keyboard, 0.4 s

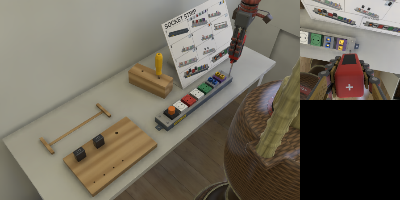R 362 690 965, -1 100 0, 55 0 83, 41. Base. Camera 879, 0 72 69, 100 0 0

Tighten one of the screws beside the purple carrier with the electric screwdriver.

> r2 w1 x9
